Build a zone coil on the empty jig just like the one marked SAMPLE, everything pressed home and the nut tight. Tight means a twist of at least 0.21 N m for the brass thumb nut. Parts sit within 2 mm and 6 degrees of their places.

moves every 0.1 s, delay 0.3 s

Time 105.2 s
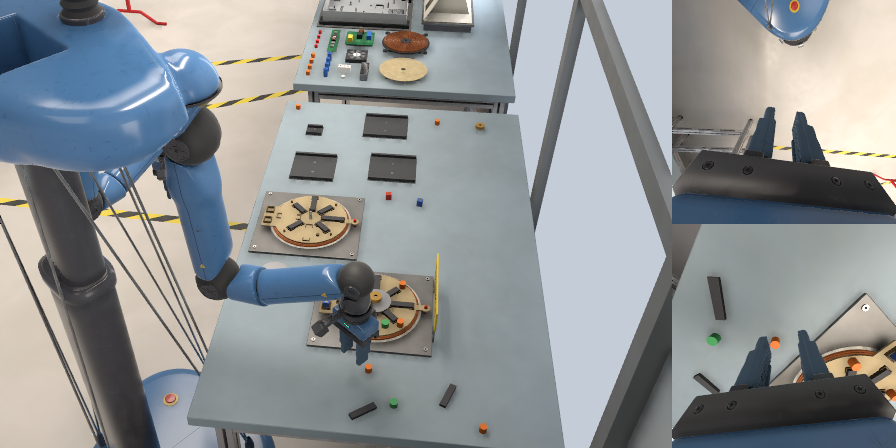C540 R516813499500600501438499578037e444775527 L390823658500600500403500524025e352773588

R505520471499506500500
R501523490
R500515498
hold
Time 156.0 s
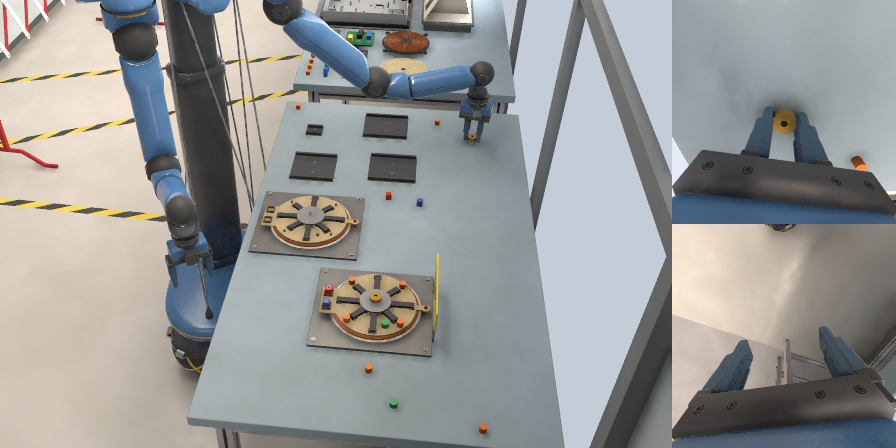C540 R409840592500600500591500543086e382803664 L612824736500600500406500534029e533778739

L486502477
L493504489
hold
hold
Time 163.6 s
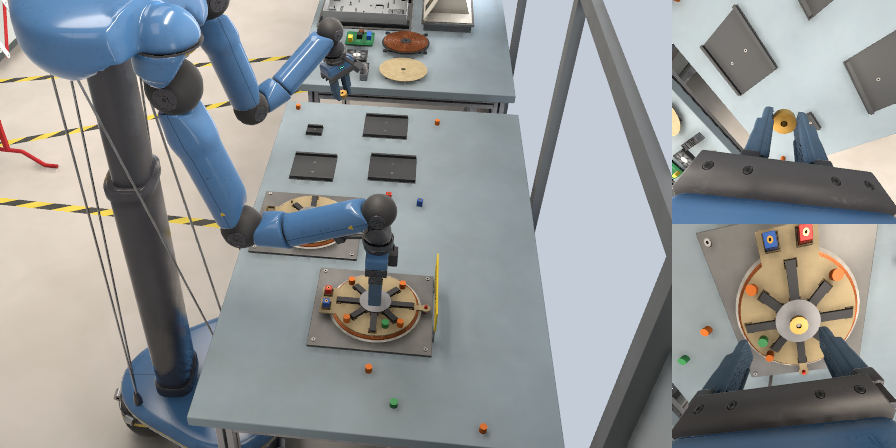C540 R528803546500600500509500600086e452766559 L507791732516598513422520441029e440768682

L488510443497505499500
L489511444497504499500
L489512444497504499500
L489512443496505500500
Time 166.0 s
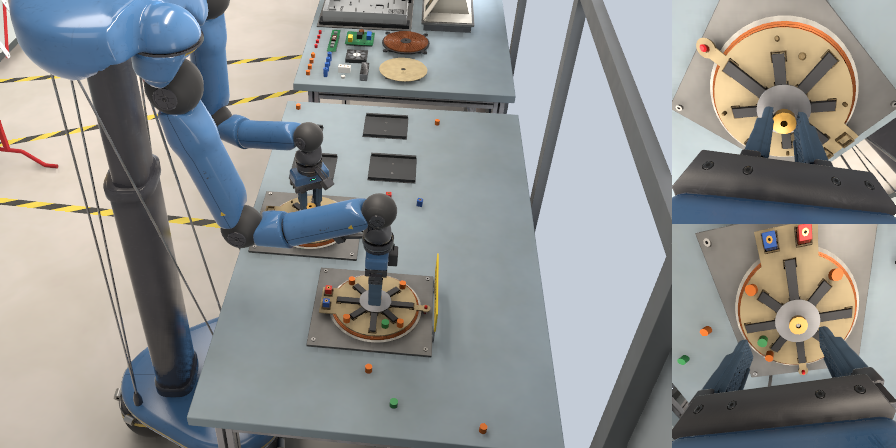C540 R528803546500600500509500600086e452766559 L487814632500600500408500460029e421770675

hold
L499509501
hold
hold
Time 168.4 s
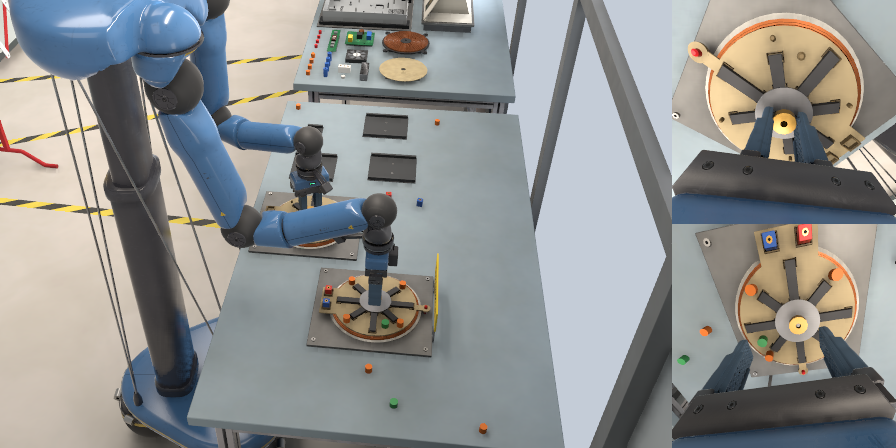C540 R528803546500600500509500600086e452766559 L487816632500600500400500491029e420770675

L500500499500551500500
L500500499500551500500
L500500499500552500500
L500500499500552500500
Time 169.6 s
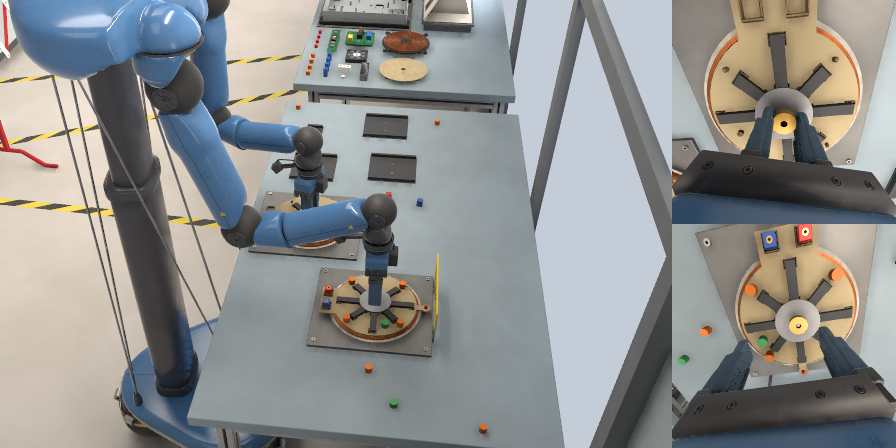C540 R528803546500600500509500600086e452766559 L487817632500600500555500584029e420770675

L500500499500551500500
L500500499500552500500
L500500499500552500500
L500500499500551500500
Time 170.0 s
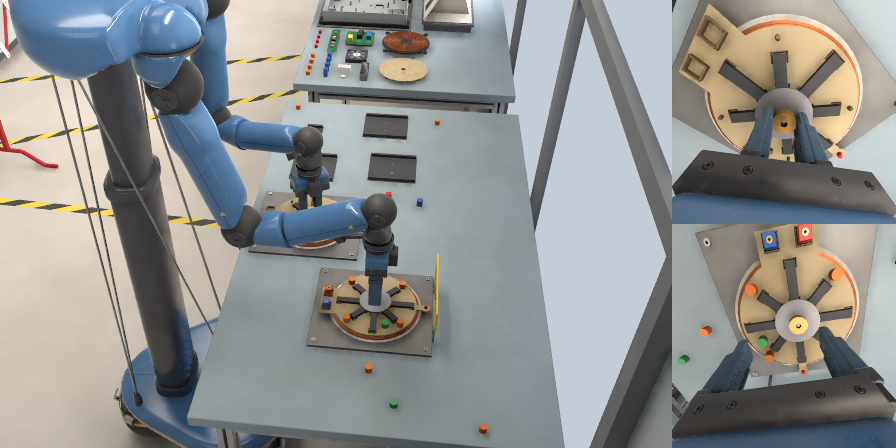C540 R528803546500600500509500600086e452766559 L487817632500600500599500512029e420770675

L500500499500552500500
L500500499500552500500
L500500499500551500500
L500500499500552500500
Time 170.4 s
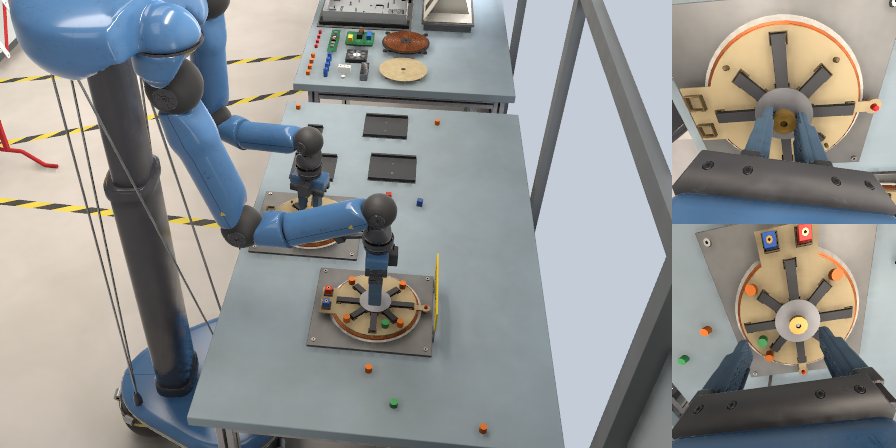C540 R528803546500600500509500600086e452766559 L487817632500600500585500447029e420770675

L500500499500552500500
L500500499500552500500
L500500499500548500500
L500500499500530500500
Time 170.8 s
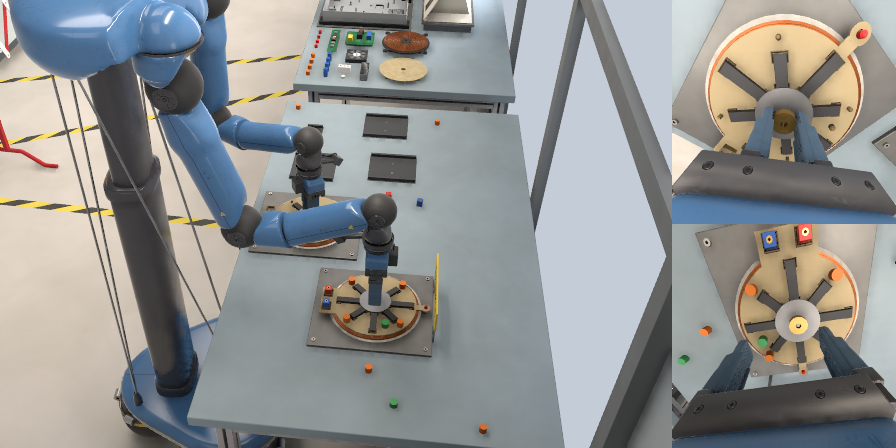C540 R528803546500600500509500600086e452766559 L487817632500600500522500403029e421770675

hold
L500500499500502500500
hold
L500500499500500500510
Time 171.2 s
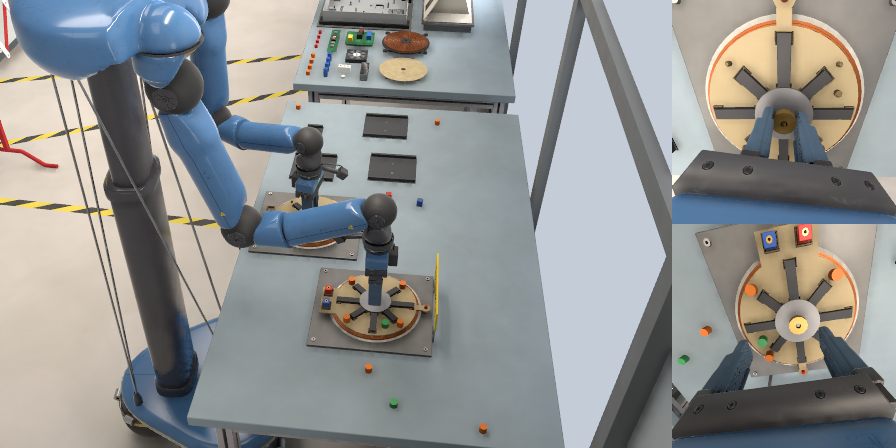C540 R528803546500600500509500600086e452766559 L487817632500600500468500405029e421770675

L500500499500500500508
hold
hold
hold
hold
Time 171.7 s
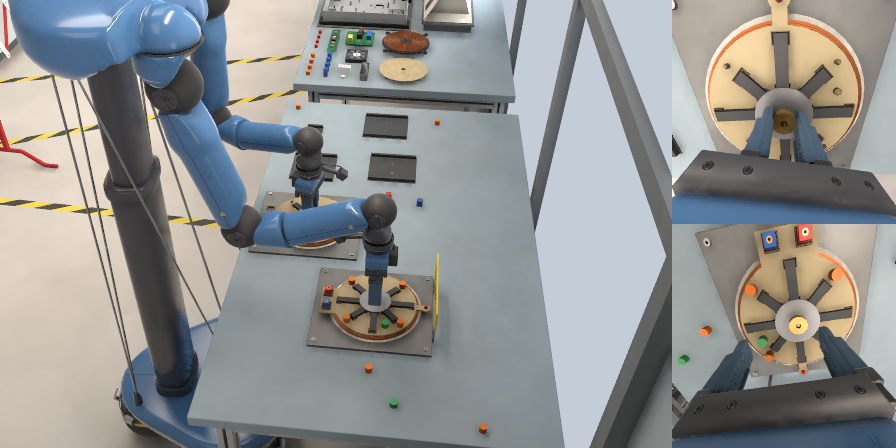C540 R528803546500600500509500600086e452766559 L487817632500600500467500405039e421770675

L500500500500497500500
L500500500500478500500
L499500500500459500500
L499500500500451500500
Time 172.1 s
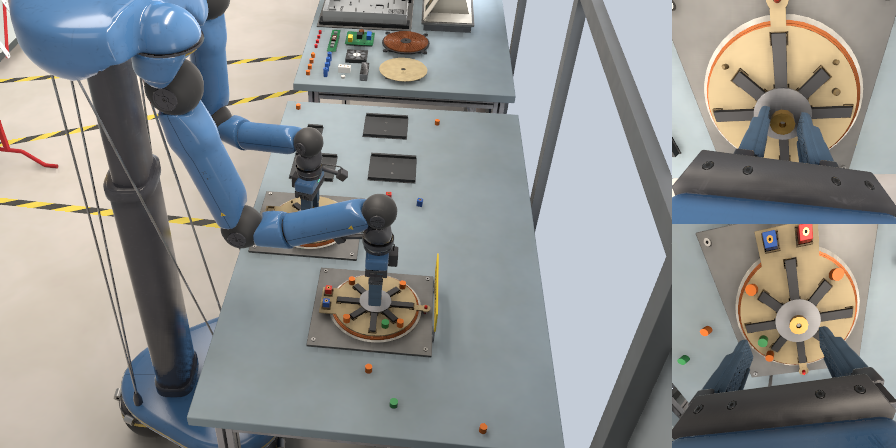C540 R528803546500600500509500600086e452766559 L487817632500600500469500405037e421770675

L500500500500449500500
L500499500500448500500
L500499500500448500500
L500500501500449500500
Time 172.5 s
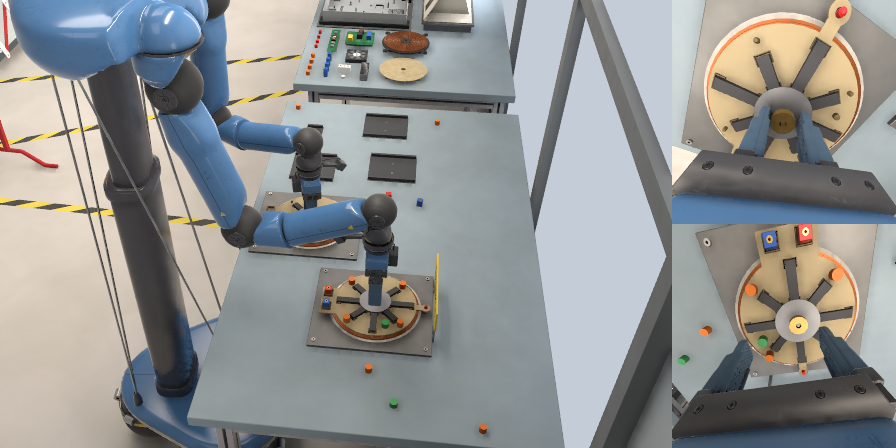C540 R528803546500600500509500600086e452766559 L487817632500600500537500407037e421770675

L500500501500449500500
L500500500500449500500
L500500500500449500500
L500500500500448500500
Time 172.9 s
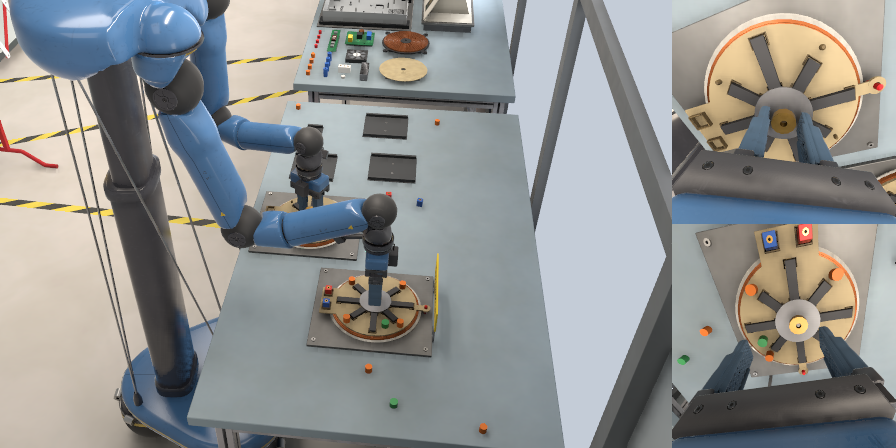C540 R528803546500600500509500600086e452766559 L487817632500600500592500461037e420770675

L500500500500448500500
L499500500500449500500
L499500500500449500500
L500499500500449500500
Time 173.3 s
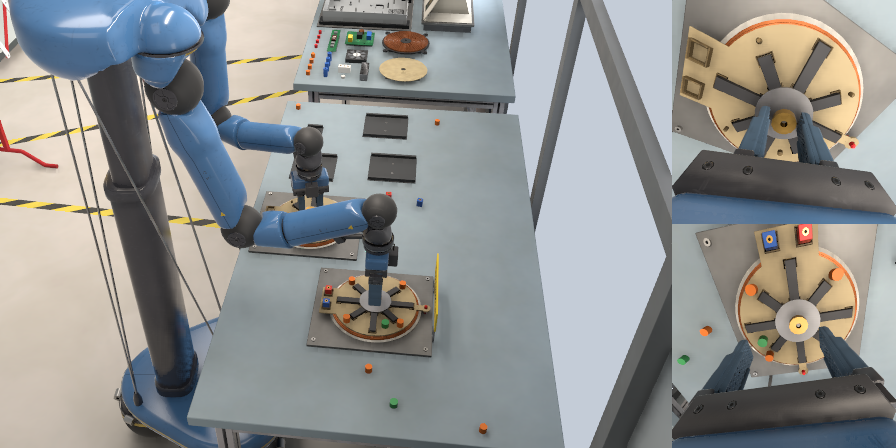C540 R528803546500600500509500600086e452766559 L487817632500600500588500547037e420770675

L500499500500449500500
L500500500500448500500
L500500500500448500500
L500500500500449500500
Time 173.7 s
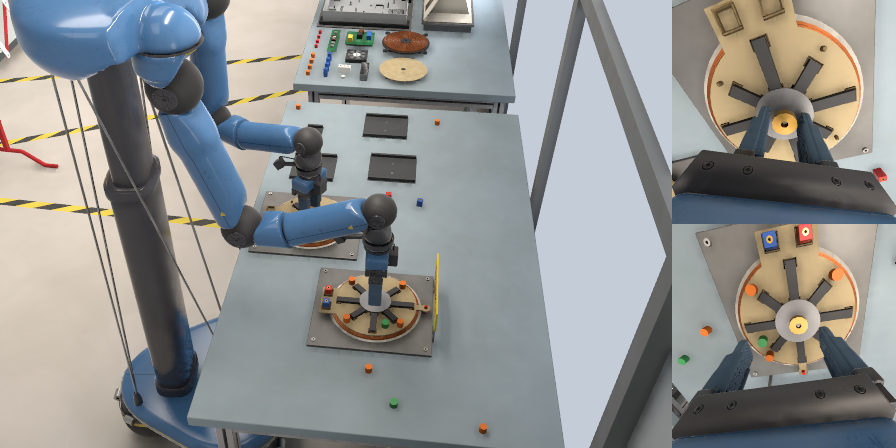C540 R528803546500600500509500600086e452766559 L487817632500600500530500595037e420770675

L500500500500449500500
L500500500500448500500
L500499500500449500500
L500499500500449500500
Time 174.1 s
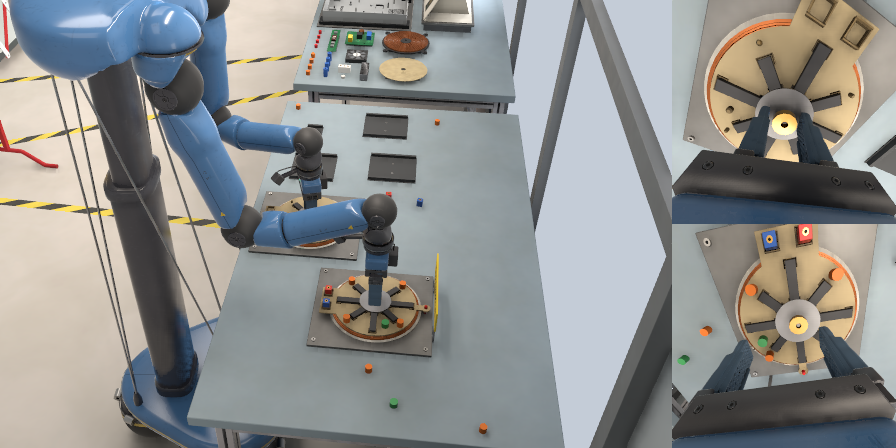C540 R528803546500600500509500600086e452766559 L487817632500600500462500593037e420770675

L500500500500448500500
L500500500500448500500
L500500500500449500500
L500500500500449499500
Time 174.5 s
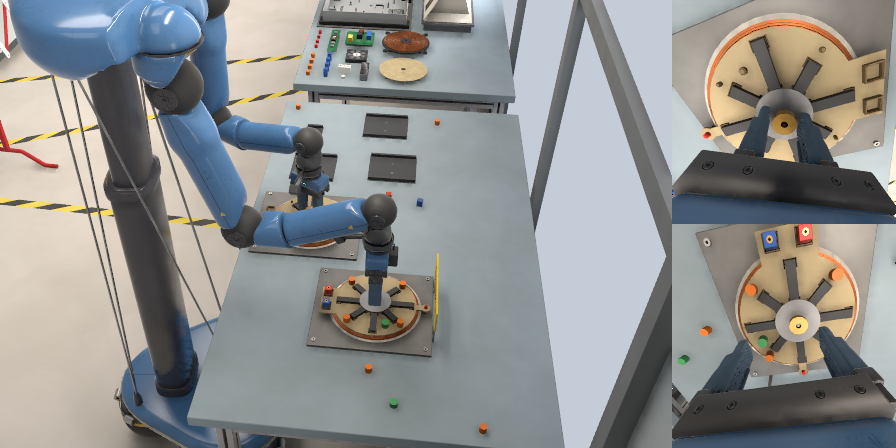C540 R528803546500600500509500600086e452766559 L487817632500600500404500530037e421770675

L499500500500452499500
L499499500500471500500
L500499500500490500500
hold
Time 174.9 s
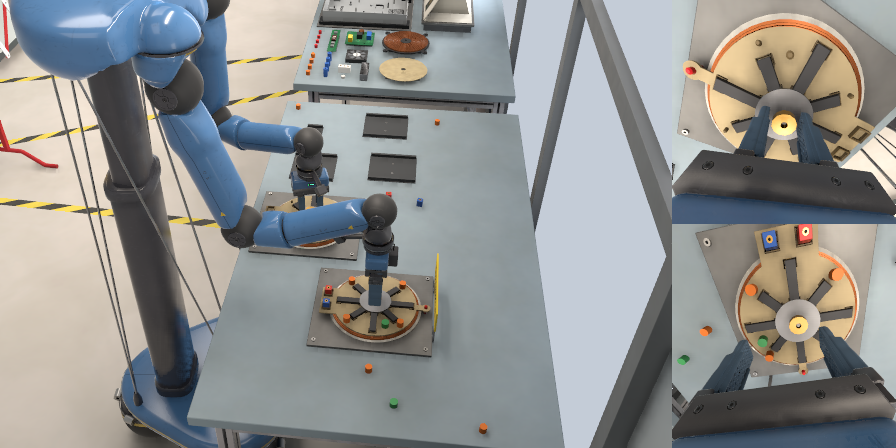C540 R528803546500600500509500600086e452766559 L487817632500600500409500459037e420770675

L500500500500500500463
hold
hold
hold
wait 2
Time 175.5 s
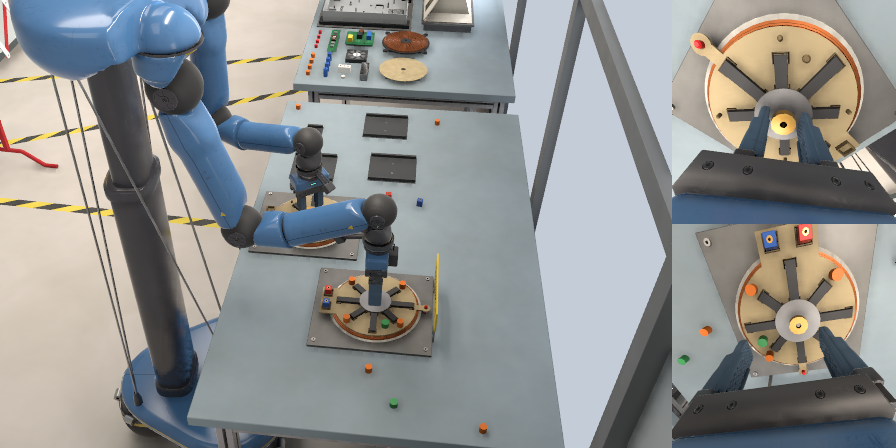C540 R528803546500600500509500600086e452766559 L487817632500600500410500456037e420770675

L499500500500504500500
L499500500500522500500
L499500500500541500500
L500500500500550500500
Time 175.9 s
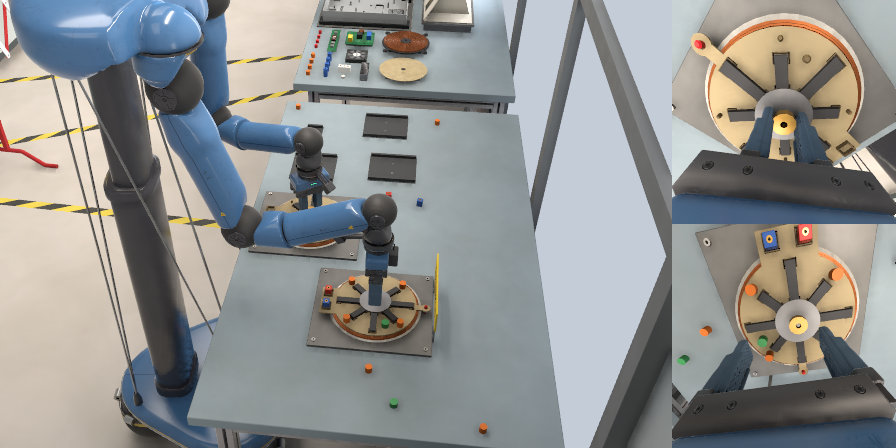C540 R528803546500600500509500600086e452766559 L487817632500600500410500457029e420770675

L500500500500551500500
L500500500500551500500
L500500500500551500500
L500500500500552500500
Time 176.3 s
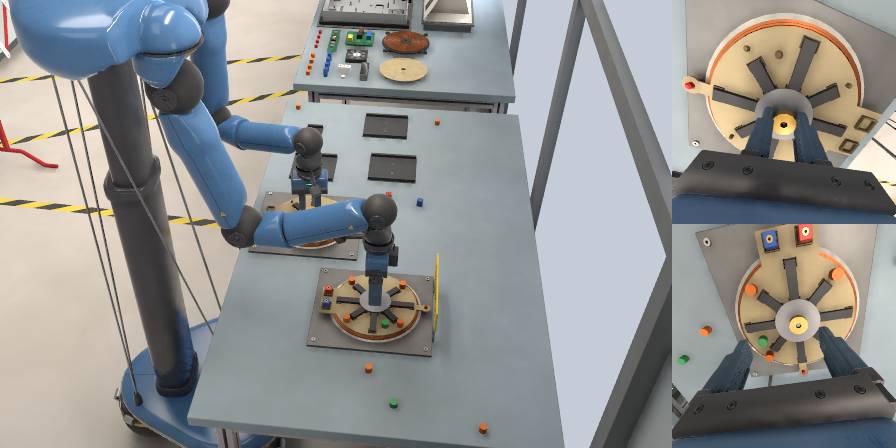C540 R528803546500600500509500600086e452766559 L487817632500600500401500517029e420770675

L500500500500552500500
L500500500500551500500
L500500499500551500500
L500500499500551500500
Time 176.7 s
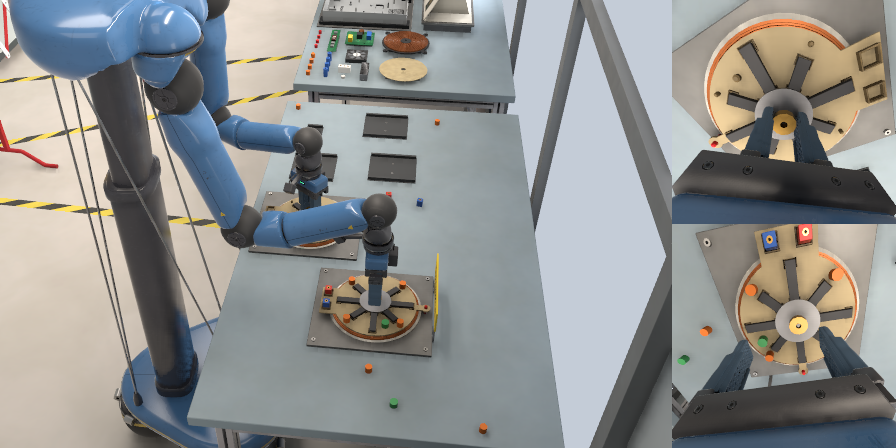C540 R528803546500600500509500600086e452766559 L487817632500600500442500582029e420770675

L500500499500552500500
L500500499500552500500
L500500499500552500500
L500500499500551500500
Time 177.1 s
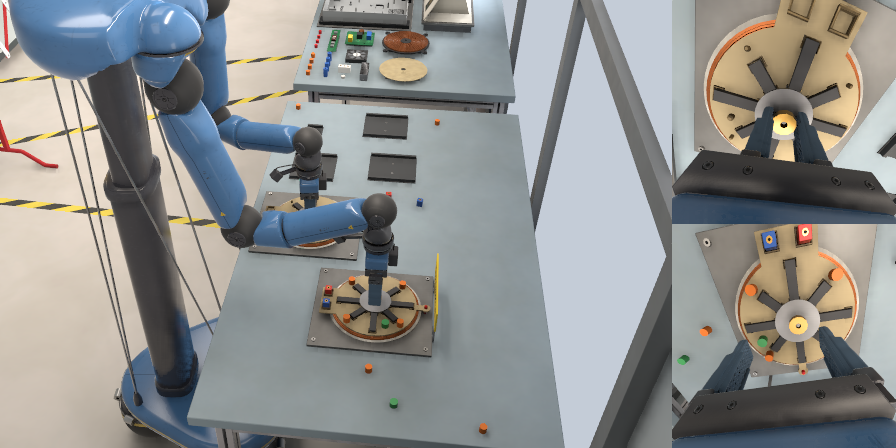C540 R528803546500600500509500600086e452766559 L487817632500600500516500599029e420770675

L500500499500551500500
L500500499500552500500
L500500498500552500500
L500500498500551500500
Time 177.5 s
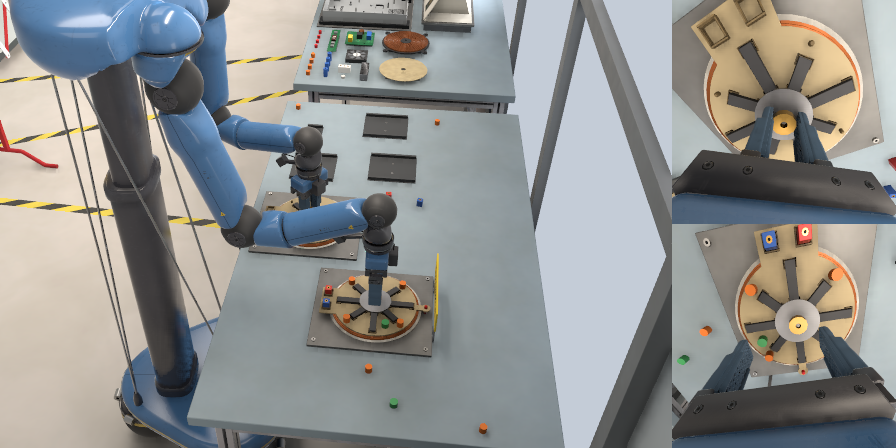C540 R528803546500600500509500600086e452766559 L487817632500600500581500558029e420770675

L500500498500551500500
L500500498500552500500
L500500498500552500500
L499500498500552500500
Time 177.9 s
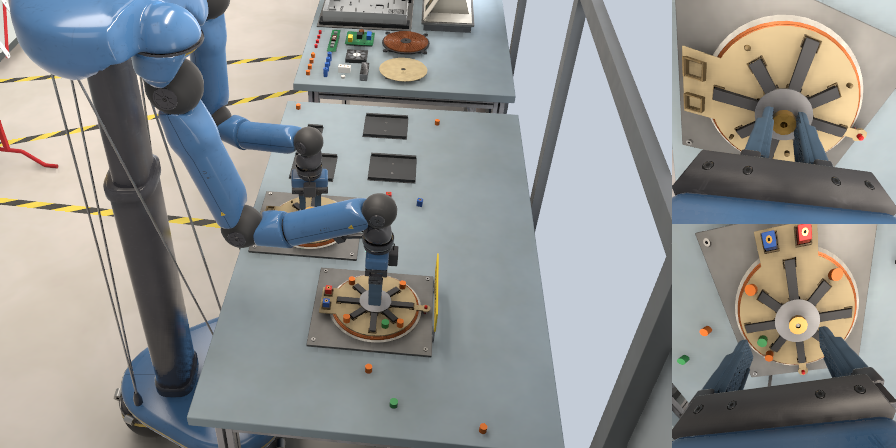C540 R528803547500600500509500600086e452766559 L487817632500600500597500474029e420770675

L499500498500552500500
L499500499500551500500
L499500499500551500500
L499500499500552500500
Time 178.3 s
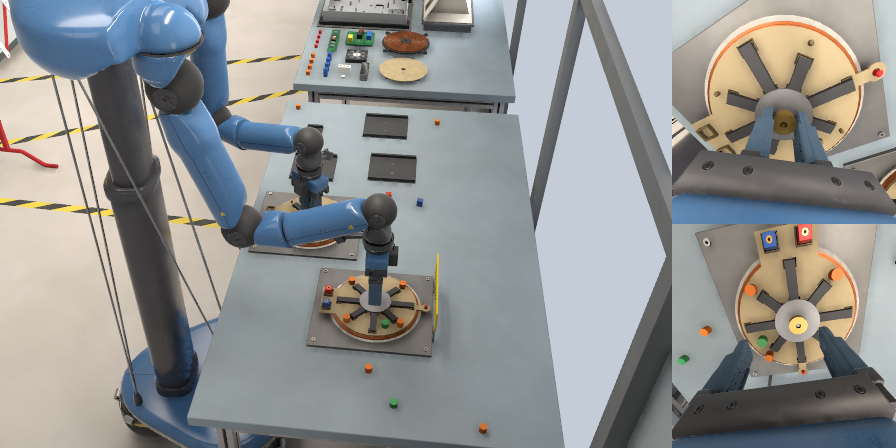C540 R528803546500600500509500600086e452766559 L487817632500600500549500413029e421770675

L499500499500548500500
L499500499500529500500
L499500499500510500500
L499500499500502500500
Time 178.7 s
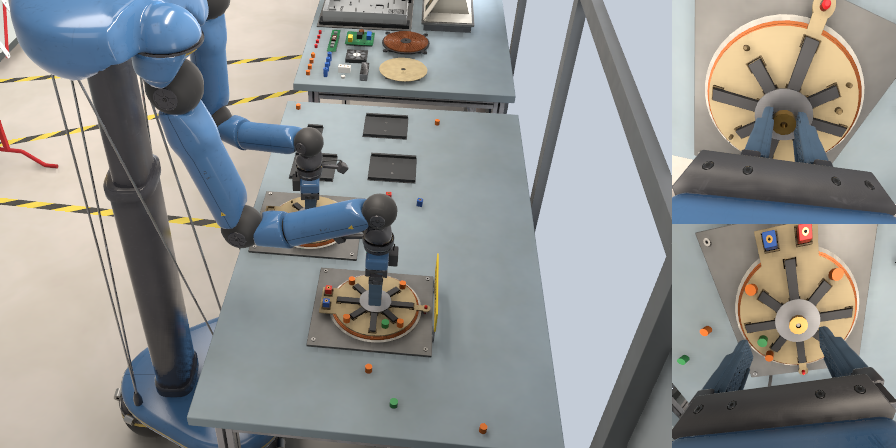C540 R528803546500600500509500600086e452766559 L487817632500600500476500403029e420770675

hold
L499500499500500500510
L499500499500499500508
hold
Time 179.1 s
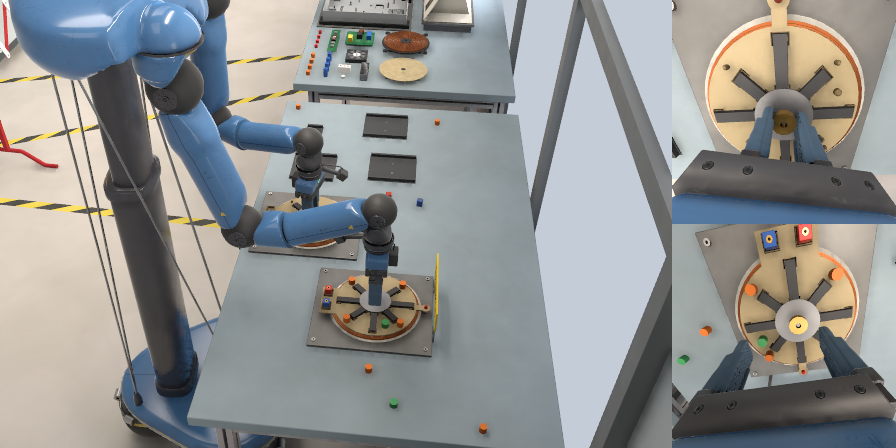C540 R528803546500600500509500600086e452766559 L487817632500600500467500406029e420770675

hold
L500500500500496500500
L500500501500478500500
L500500501500459500500
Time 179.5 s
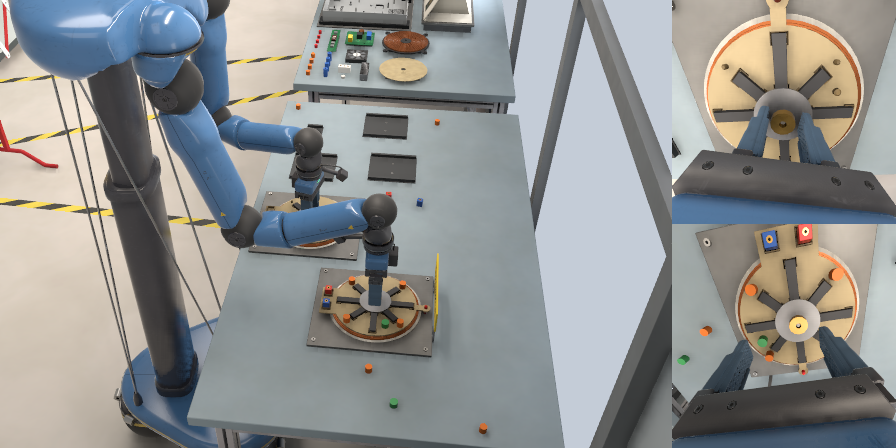C540 R528803546500600500509500600086e452766559 L487817632500600500468500405037e420770675

L500500500500451500500
L500499500500449500500
L500499500500448500500
L500500500500448500500
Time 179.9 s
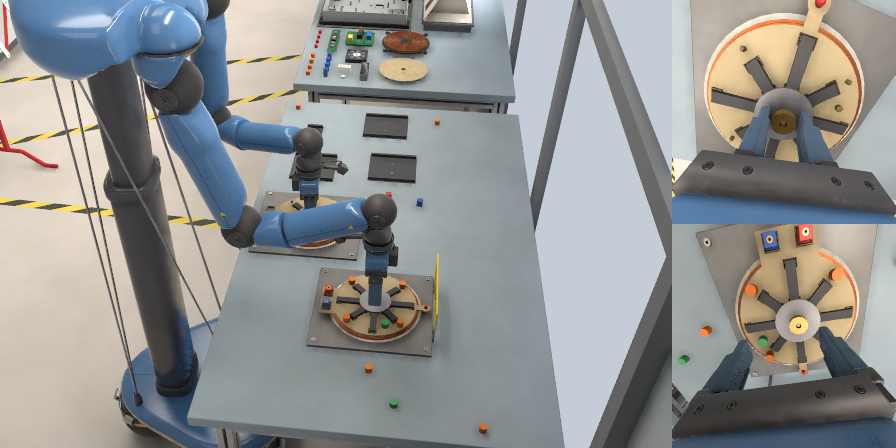C540 R528803546500600500509500600086e452766559 L487817632500600500518500402037e420770675

L499500500500449500500
L499500500500449500500
L500500500500449500500
L500500500500448500500
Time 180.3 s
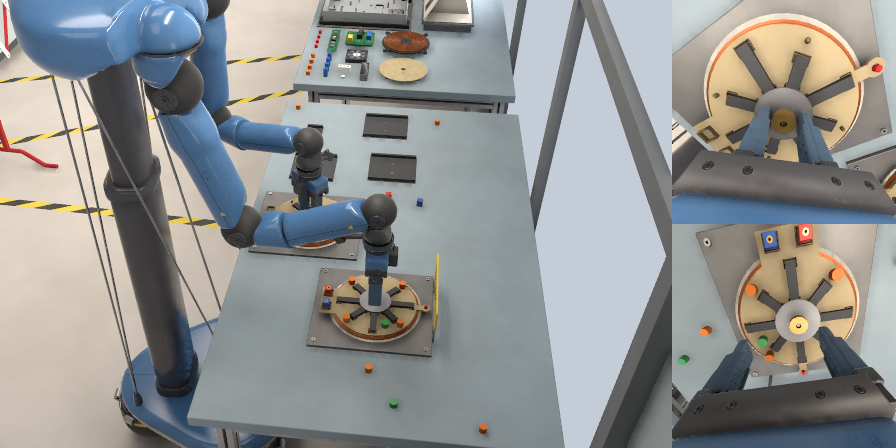C540 R528803546500600500509500600086e452766559 L487817632500600500583500444037e420770675

L500499500500448500500
L500499500500449500500
L500500500500449500500
L500500500500449500500
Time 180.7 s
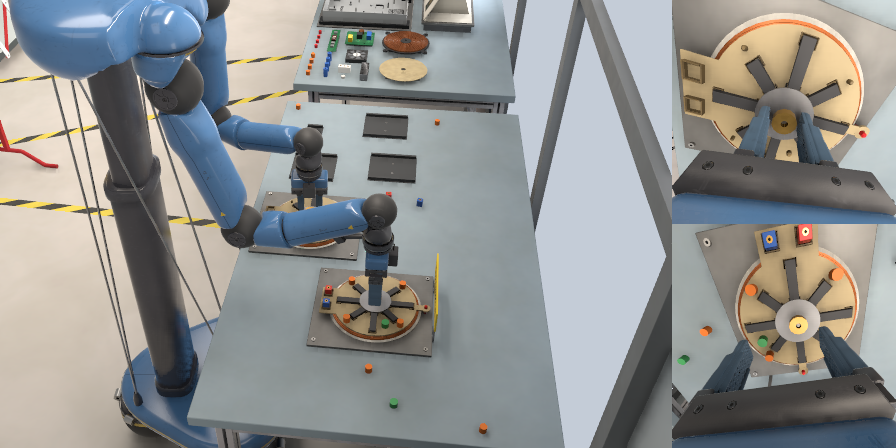C540 R528803546500600500509500600086e452766559 L487817632500600500598500519037e420770675

L500500500500449500500
L500500500500448500500
L500500500500448500500
L500500500500449500500
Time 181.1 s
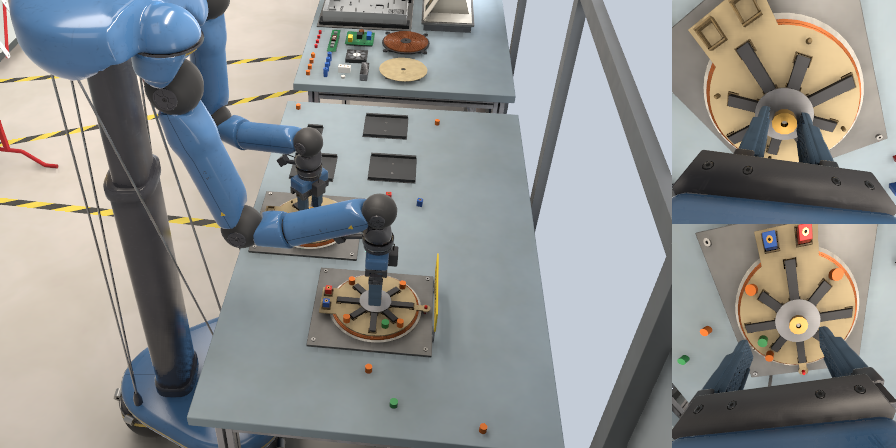C540 R528803546500600500509500600086e452766559 L487817632500600500557500582037e420770675

L500500500500449500500
L500499500500449500500
L499499500500449500500
L500500500500449500500
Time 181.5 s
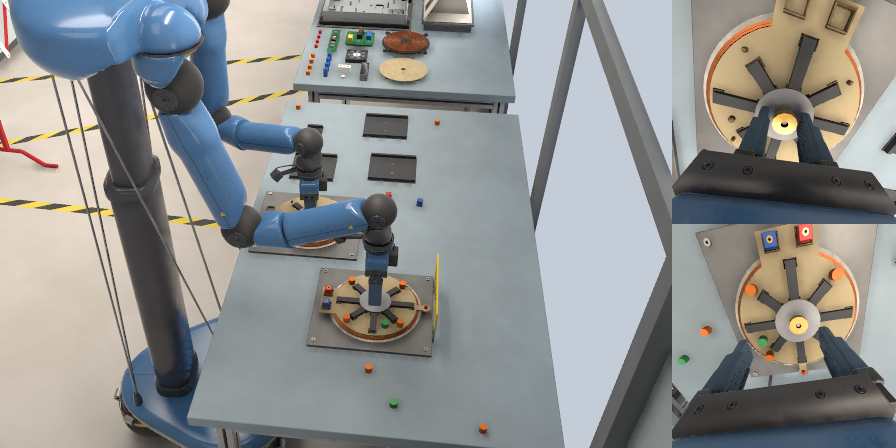C540 R528803546500600500509500600086e452766559 L487817632500600500481500598037e420770675

L500500500500448500500
L500500500500448500500
L500500500500449500500
L500500500500449499500
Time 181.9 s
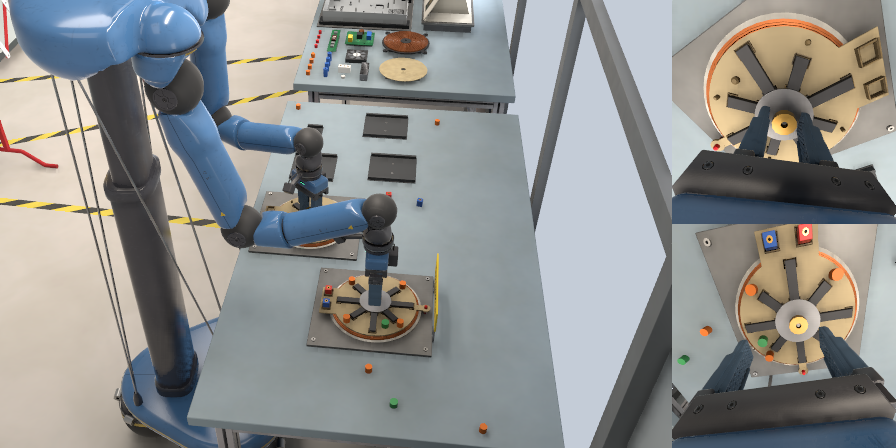C540 R528803546500600500509500600086e452766559 L487817632500600500417500556037e421770675

L500499500500449499500
L499499500500452500500
L499500500500470500500
L500500500
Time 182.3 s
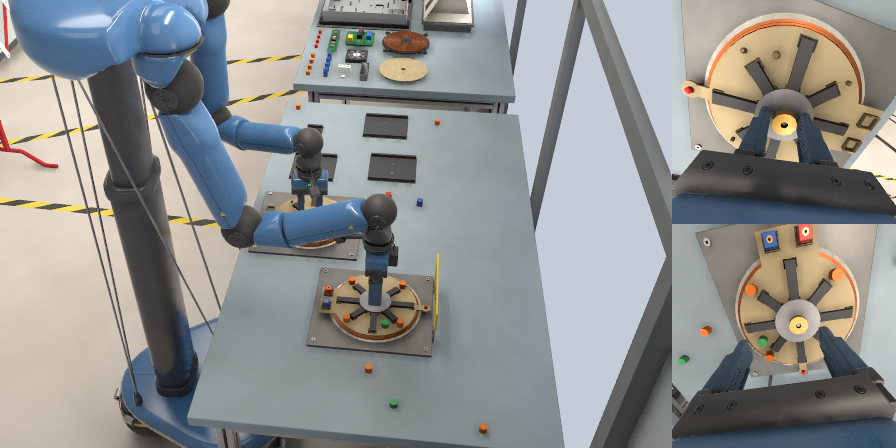C540 R528803546500600500509500600086e452766559 L487817632500600500402500482037e420770675

L500500500500499500500
L500500500500500500463
hold
hold
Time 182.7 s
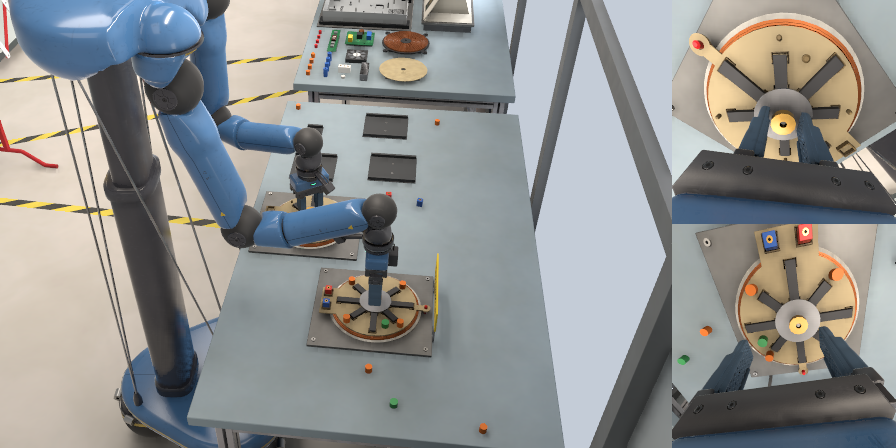C540 R528803546500600500509500600086e452766559 L487817632500600500410500456037e420770675

hold
L499499500500504500500
L499500500500522500500
L499500500500541500500
L500500500500549500500
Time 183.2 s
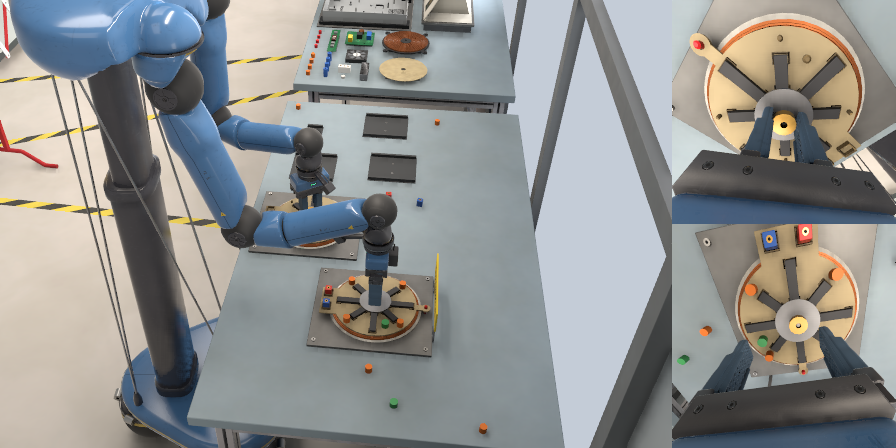C540 R528803546500600500509500600086e452766559 L487817632500600500409500458029e420770675

L500500500500551500500
L500500500500552500500
L500500500500552500500
L500500500500551500500
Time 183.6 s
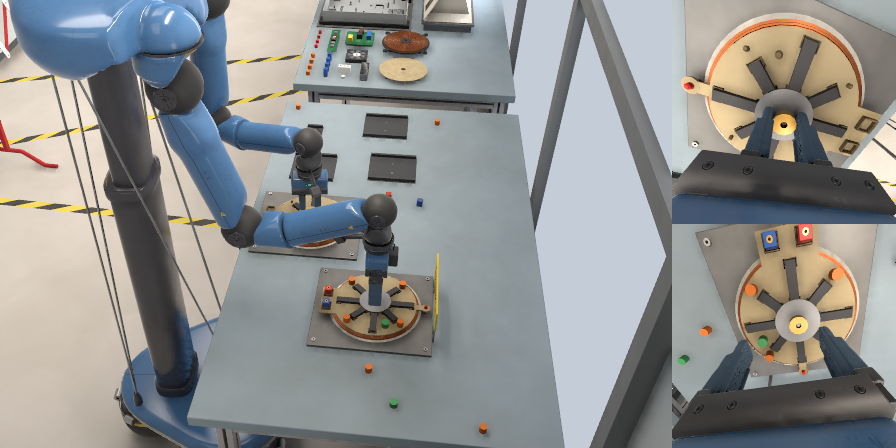C540 R528803546500600500509500600086e452766559 L487817632500600500401500516029e420770675

L500500500500551500500
L500500500500551500500
L500500499500552500500
L500500499500552500500
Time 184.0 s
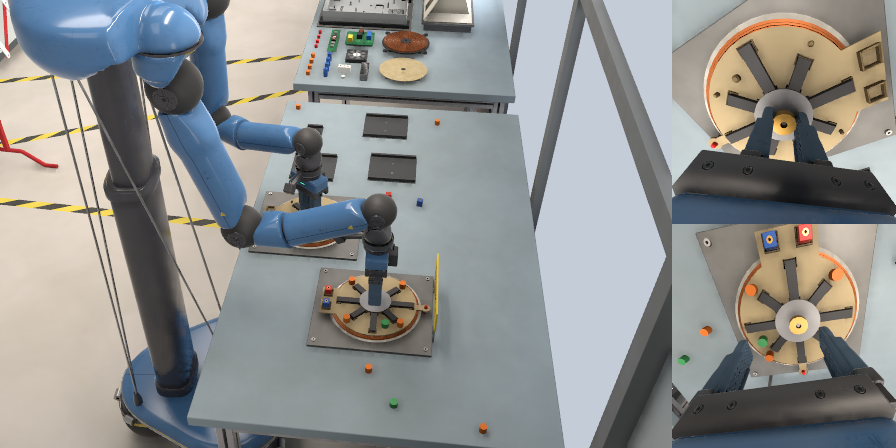C540 R528803546500600500509500600086e452766559 L487817632500600500450500587029e420770675

L500500499500552500500
L500500499500551500500
L500500499500551500500
L500500499501551500500
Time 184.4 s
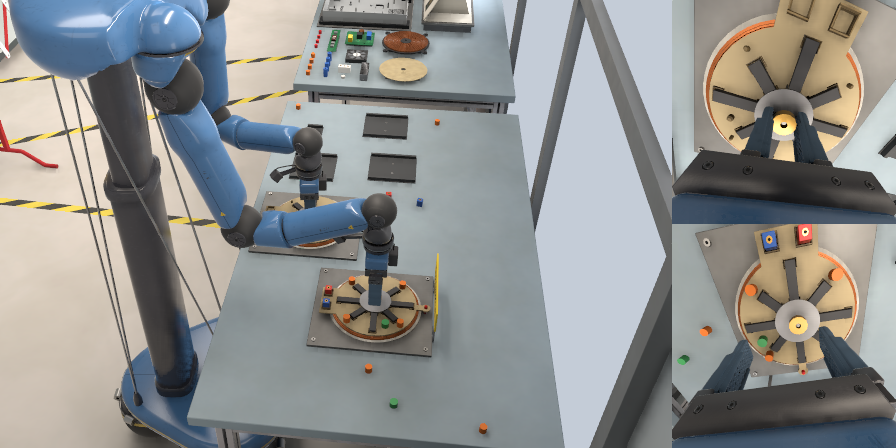C540 R528803546500600500509500600086e452766559 L487817632500600500517500599029e420770675

L500500499501552500500
L500500499500552500500
L500500498500552500500
L500500498500551500500
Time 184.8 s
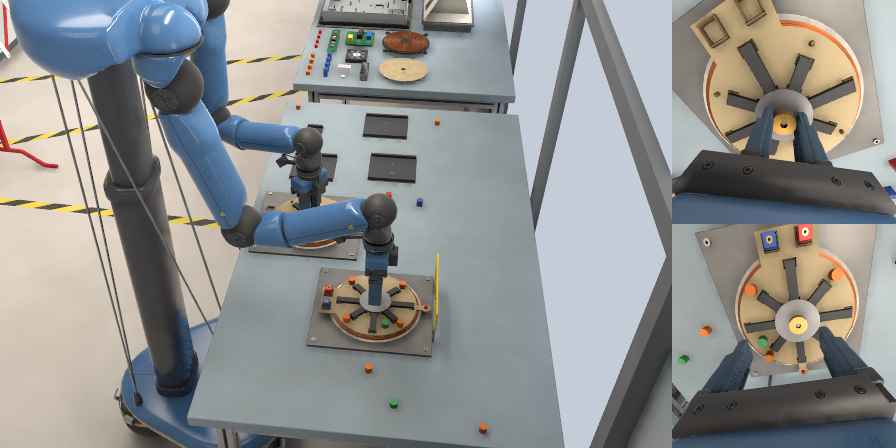C540 R528803546500600500509500600086e452766559 L487817632500600500581500558029e420770675

L500500498500551500500
L500500498500552500500
L500500498500552500500
L499500498500552500500
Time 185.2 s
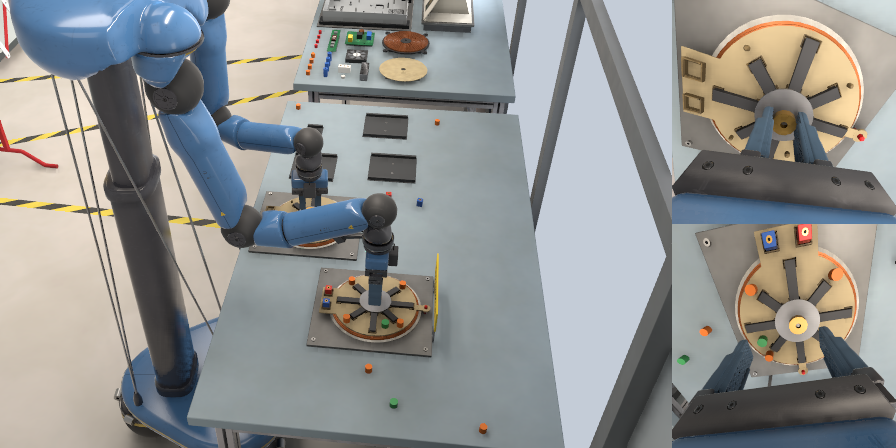C540 R528803546500600500509500600086e452766559 L487817632500600500599500484029e420770675

L499500498500551500500
L499500499500551500500
L499500499500552500500
L499500499500552500500
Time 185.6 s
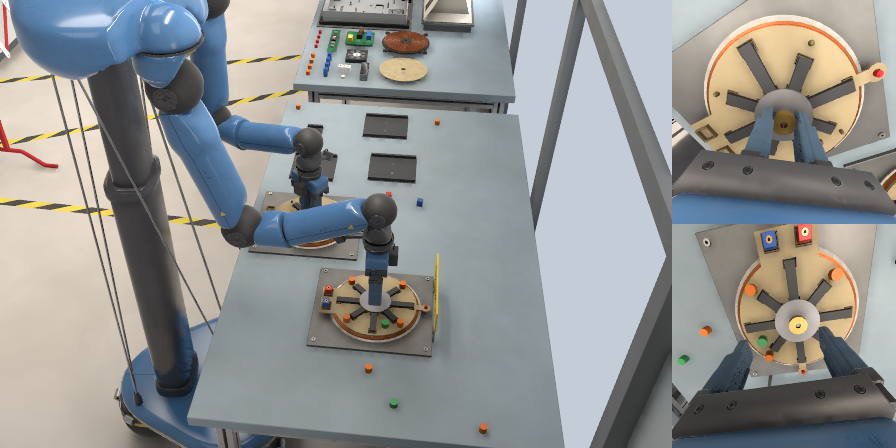C540 R528803546500600500509500600086e452766559 L487817632500600500558500419029e420770675

L499500499500548500500
L499500499500530500500
hold
hold
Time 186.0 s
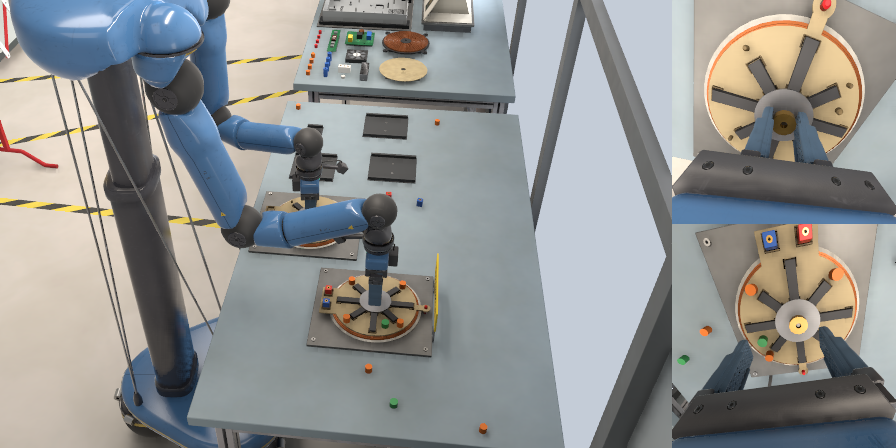C540 R528803546500600500509500600086e452766559 L487817632500600500476500403029e420770675

hold
L499499499500500500510
L499499499500500500508
hold
hold
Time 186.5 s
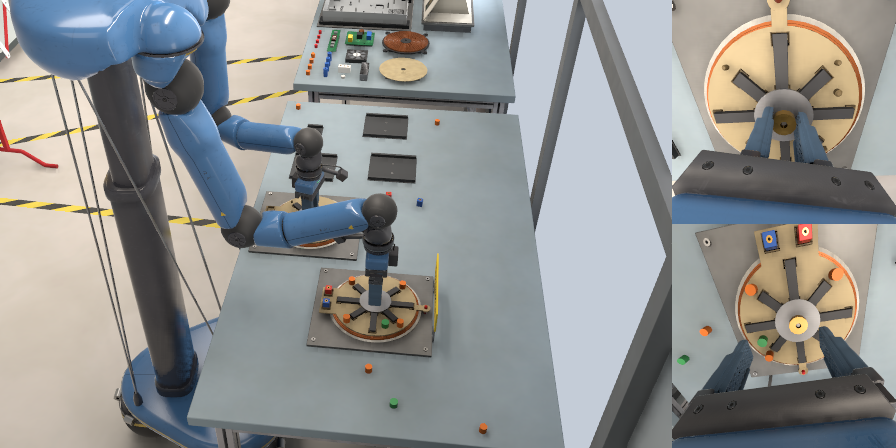C540 R528803546500600500509500600086e452766559 L487817632500600500467500406029e420770675

L500500500500488500500
L500500500500467500500
L500500500500453500500
L500500500500449500500
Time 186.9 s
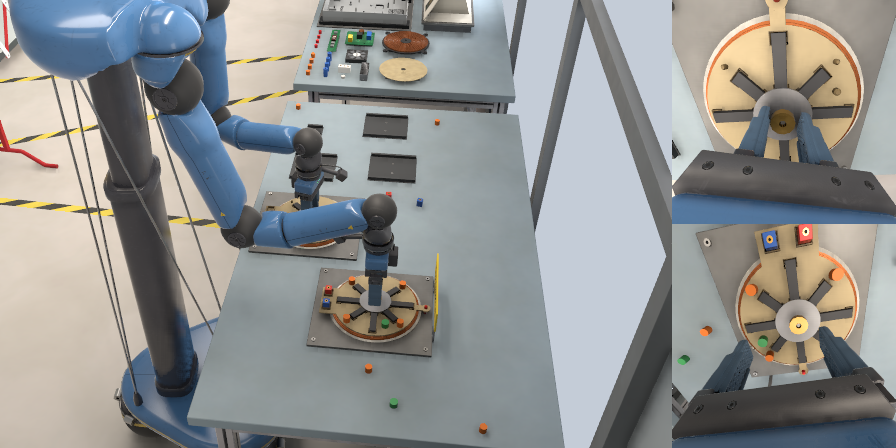C540 R528803546500600500509500600086e452766559 L487817632500600500481500402037e420770675

L500500500500448500500
L500500500500449500500
L500500500500449500500
L500500500500449500500
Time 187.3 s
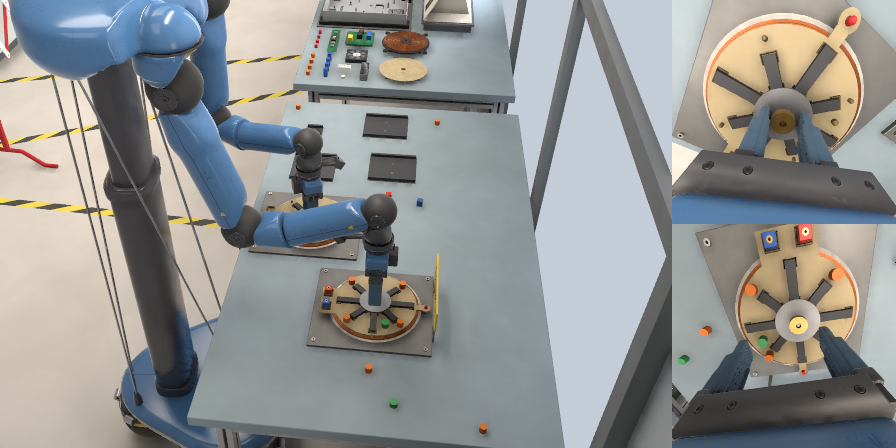C540 R528803546500600500509500600086e452766559 L487817632500600500546500411037e420770675

L500500501500448500500
L499499501500449500500
L499499500500449500500
L500500500500449500500
